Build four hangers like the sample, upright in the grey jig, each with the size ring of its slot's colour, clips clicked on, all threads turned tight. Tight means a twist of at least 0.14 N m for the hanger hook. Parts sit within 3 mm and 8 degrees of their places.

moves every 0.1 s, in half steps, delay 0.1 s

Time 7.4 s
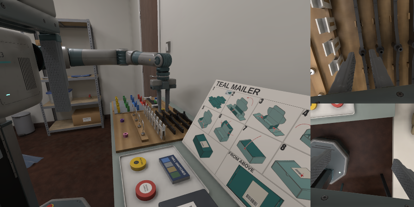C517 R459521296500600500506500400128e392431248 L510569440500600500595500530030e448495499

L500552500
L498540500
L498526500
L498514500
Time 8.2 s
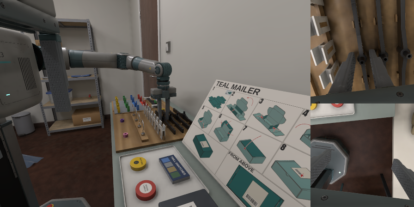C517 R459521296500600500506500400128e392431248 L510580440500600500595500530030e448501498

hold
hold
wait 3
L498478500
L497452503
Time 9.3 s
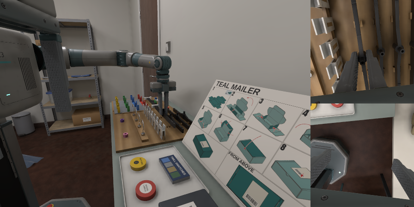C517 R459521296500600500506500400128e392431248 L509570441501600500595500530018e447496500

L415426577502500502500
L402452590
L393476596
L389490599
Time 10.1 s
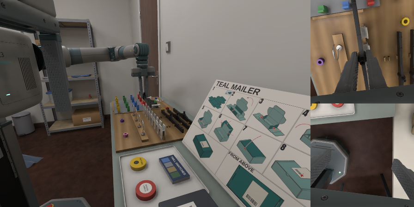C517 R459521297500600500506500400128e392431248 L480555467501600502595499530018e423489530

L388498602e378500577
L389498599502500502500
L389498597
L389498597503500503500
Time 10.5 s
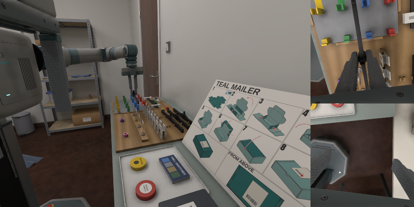C517 R459521297500600500506500400128e392431248 L462555484501600502595499530018e402489544

L391498599
L391498599503500503500
L393506596
L398514591
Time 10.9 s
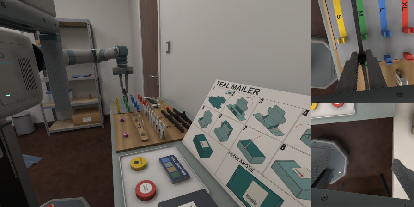C517 R459521297500600500506500400128e392431248 L444554501500600503595499530018e379491553

L415530575502500502500
L433542556
L459546534
L477540518
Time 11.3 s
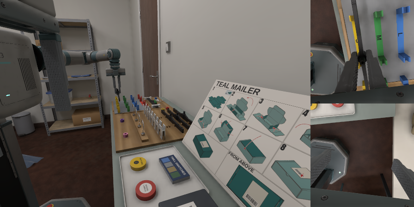C517 R459521297500600500506500400128e393431248 L429559514499600504595500530018e357494556

L491524506
L496510501
hold
hold
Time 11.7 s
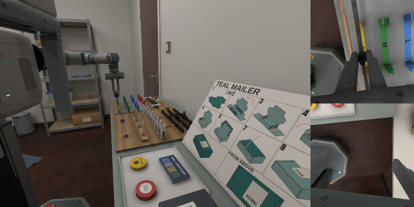C517 R459521297500600500506500400128e393431249 L426564517499600504595500530018e354495556

hold
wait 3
L499498496
hold
hold
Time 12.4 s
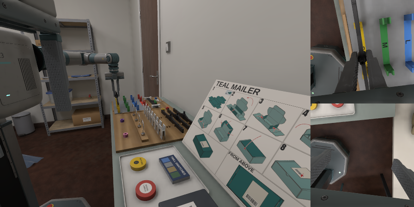C517 R459521297500600500506500400128e393431249 L426564517499600504595500530018e353495556

L500498498
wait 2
L498506498
L498516498
L498522498
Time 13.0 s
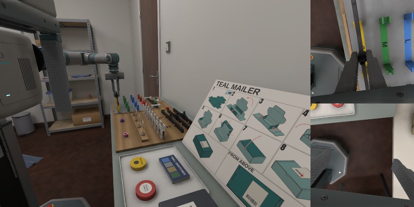C517 R459521297500600500506500400128e393431249 L427565516499600504595500530018e354495556

L498520498
L498516498
L499512496498498498500
L499510496
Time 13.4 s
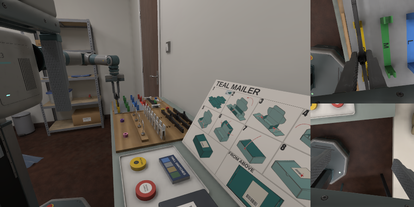C517 R459521297500600500506500400128e393431249 L426568516499600504595500530018e354495556

L500510498495500497500
L498510500493500497500
L498510500493500497500
hold
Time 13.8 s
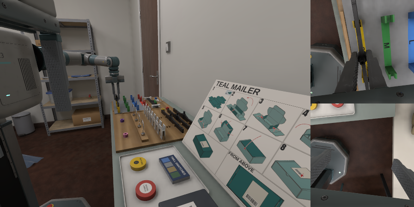C517 R459521297500600500506500400128e393431249 L427570516500600502595500530018e353496556

L498504500498500498500
L498500500
hold
hold
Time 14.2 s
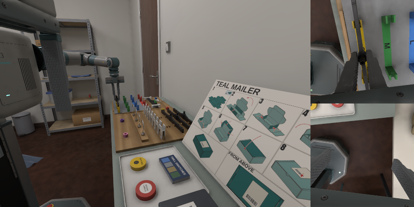C517 R459521297500600500506500400128e393431249 L426571516500600500595500530018e351496556

L498500500500500500513
hold
hold
L498498498
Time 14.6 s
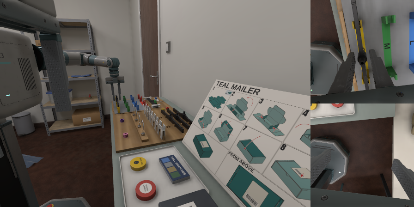C517 R459521297500600500506500400128e393431249 L427572516500600500595500530031e351496556

L498486498
L499466496
L506442492
L520418481
L543414463
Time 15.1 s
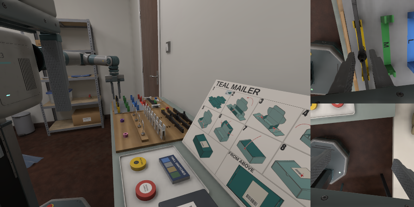C517 R459521297500600500506500400128e393431249 L427568516500600500595500530031e351495556

L569428443e605480492
L590456426e636478485
L602484417e648480476
L607504414e651484468
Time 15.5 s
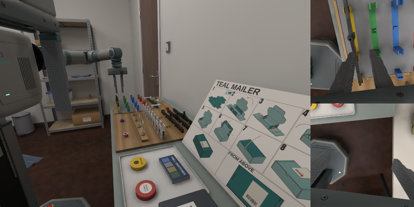C517 R459521297500600500506500400128e393431249 L437555508500600500595500530031e366493555

L607512412
L607514412
L607518412
L607520414
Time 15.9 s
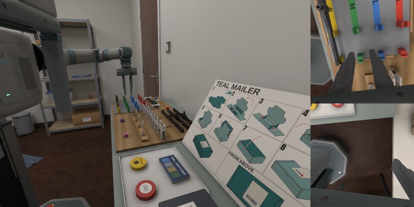C517 R459521297500600500506500400128e393431248 L455557494500600500595500530031e390490549

L609520413
L609518413
L607518412
L607518412e611502413
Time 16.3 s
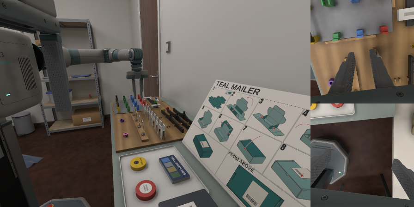C517 R459521297500600500506500400128e393431248 L473560480499600500595501530031e412491538

L607518414
L607518414
L608518416
L608520416
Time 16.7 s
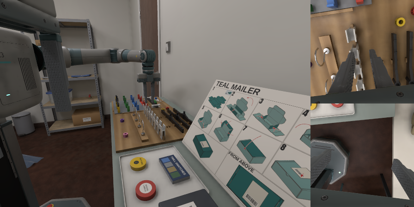C517 R459521297500600500506500400128e392431248 L492564465499600500595501530031e430492523

L606518418
L596516425
L583514434
L565510450
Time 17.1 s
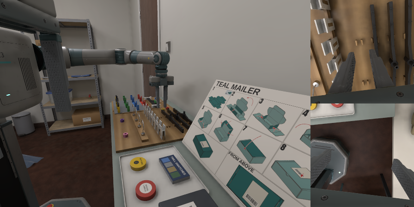C517 R459521296500600500506500400128e392431248 L510567451499600500595501530031e444494505

L547508465
L530504479
hold
hold
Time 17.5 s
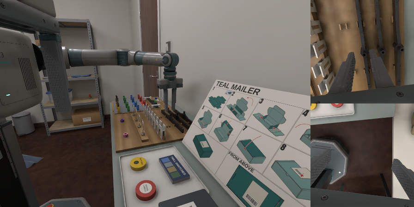C517 R459521296500600500506500400128e392431248 L519569443500600500595500530031e451496494

hold
hold
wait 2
L497498505
hold
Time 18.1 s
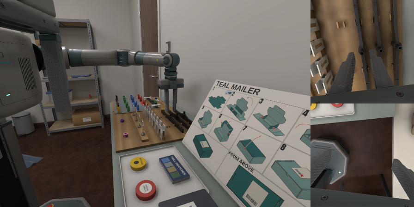C517 R459521296500600500506500400128e392431248 L520569443500600500595500530031e451496493

hold
hold
hold
L498520500
L498540500
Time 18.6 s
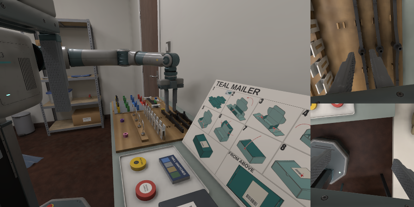C517 R459521296500600500506500400128e392431248 L520569443500600500595500530031e451496494

L498556500
L498552500
L498540502
L498526502
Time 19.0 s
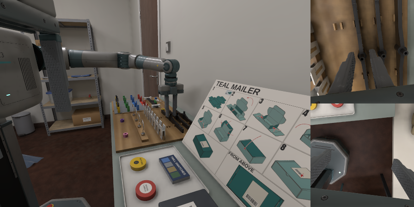C517 R459521296500600500506500400128e392431248 L520578443500600500595500530031e451500493

hold
L496504501
L496500501
L496500501500500500470
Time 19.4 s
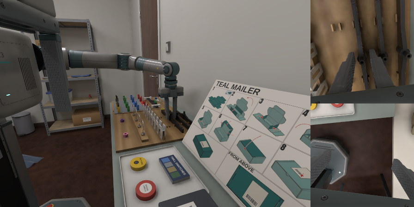C517 R459521296500600500506500400128e392431248 L520580443500600500595500530031e451502493

hold
hold
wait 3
L498478502
L497456503
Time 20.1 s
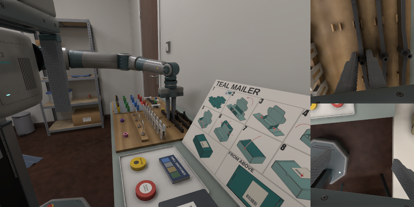C517 R459521296500600500506500400128e392431248 L520581443500600500595500530018e451502493

L492426508
L481408517
L459406538
L440414561502500502500
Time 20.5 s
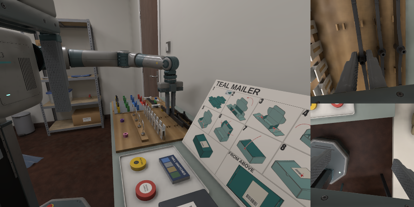C517 R459521296500600500506500400128e392431248 L519571444500600500595500530018e450497495

L420440580
L408462591e434474599
L403484596
L400496599500500502500
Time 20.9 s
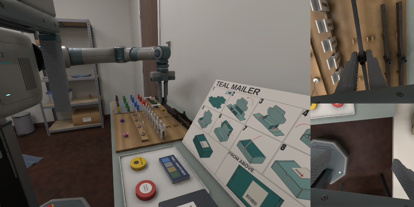C517 R459521296500600500506500400128e392431248 L508560455501600501595499530018e442491509

L400500599
L400502599503500503500
L399502597
L401502597
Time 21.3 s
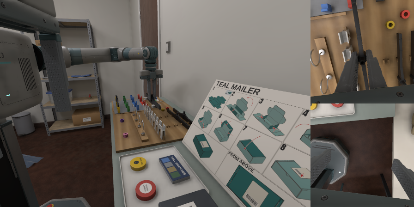C517 R459521297500600500506500400128e392431248 L492559471500600502595499530018e427490526

L401502597502500502500
L402502598
L401502597502500502500e388502567
L401502597e388502558
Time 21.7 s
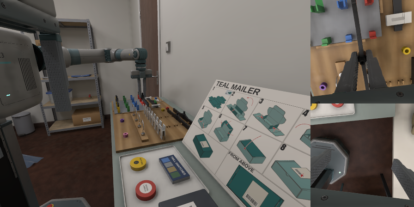C517 R459521297500600500506500400128e392431248 L476560487500600503595499530018e410491540

L401502597e383504553
L401502597502500502500e380508548
L405502594502500502500e384508539
L409504587e388508532
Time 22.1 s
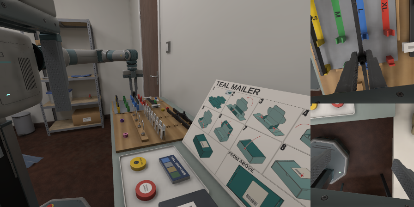C517 R459521297500600500506500400128e393431248 L459560504500600504595499530018e389492550

L421508576
L432510563502500502500
L451512546
L468514530
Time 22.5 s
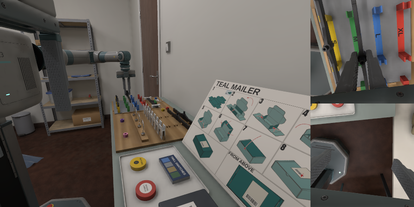C517 R459521297500600500506500400128e393431248 L446562517499600504595499530018e371493554

L483510514
hold
L496500501
hold
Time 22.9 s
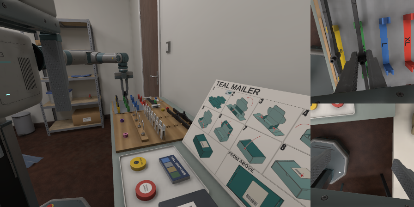C517 R459521297500600500506500400128e393431248 L442564521499600505595500530018e366494555

hold
hold
hold
L499496496
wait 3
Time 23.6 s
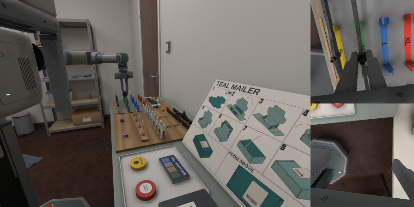C517 R459521297500600500506500400128e393431248 L442564521499600505595500530018e366494555

hold
L498510498
L498520498
L498526498
L498522498
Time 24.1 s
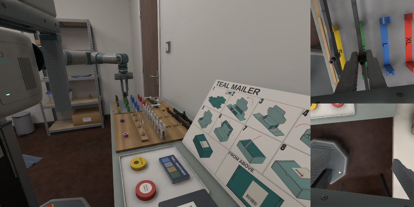C517 R459521297500600500506500400128e393431248 L442566521499600505595500530018e366494555

L499516496
L499512496498500498500
L499510496496500499500
L498510498493500497500
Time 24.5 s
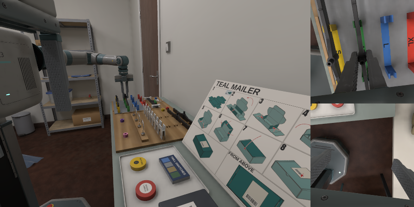C517 R459521297500600500506500400128e393431248 L442569521499600505595500530018e367495555

L498512500493500497500
L498510500493500497500
L498508500
L498502500
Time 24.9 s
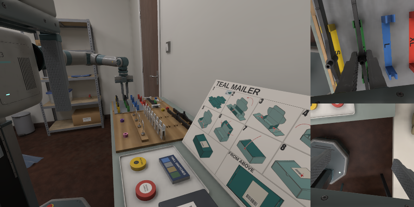C517 R459521297500600500506500400128e393431248 L442571521500600500595500530018e365495555

hold
hold
L498500500500500500513
hold
hold
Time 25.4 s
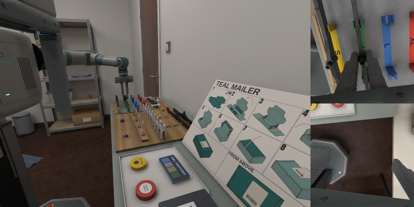C517 R459521297500600500506500400128e393431248 L442571521500600500595500530018e364495555

hold
L498486498
L498468498
L505442493
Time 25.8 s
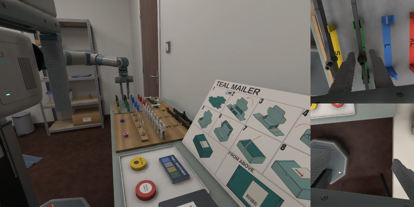C517 R459521297500600500506500400128e393431248 L442572521500600500595500530031e364495555

L513420487
L536420467
L563444444
L585476423e619484475
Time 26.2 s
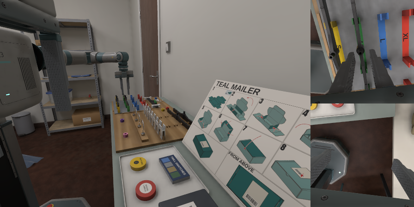C517 R459521297500600500506500400128e393431248 L444561519501600500595499530031e366494555

L599498414e632486468
L603508411e634486459
L602512409
L602514409
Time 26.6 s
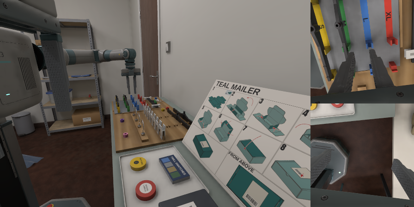C517 R460521297500600500506500400128e393431249 L459558506500600500595500530031e387491550

L602514409
L602514409
L602514409
L603514411
